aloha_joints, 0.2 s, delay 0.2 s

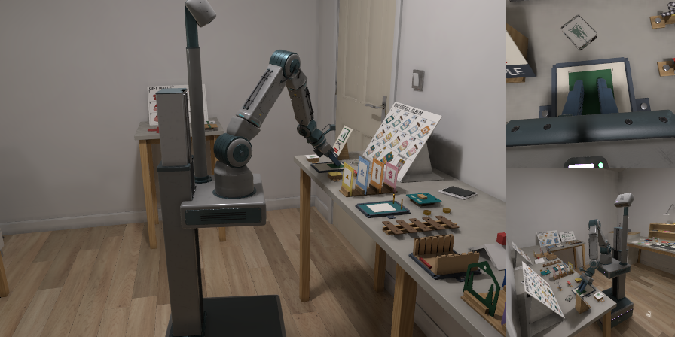R joints -30 34 17 117 79 -31 127, 522 334 25, 63 9 -77, 14 -99 -1, 20. Torso joints 453. Base. Camera 90 -1500 564, 3 96 -29, 100 -4 -3
[-0.525, 0.602, 0.304, 2.037, 1.377, -0.539, 2.212, 0.18, 0.453, 0.000, 0.000, 0.000]

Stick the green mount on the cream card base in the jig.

[-0.525, 0.603, 0.304, 2.037, 1.375, -0.538, 2.213, 0.18, 0.453, 0.000, 0.000, 0.000]
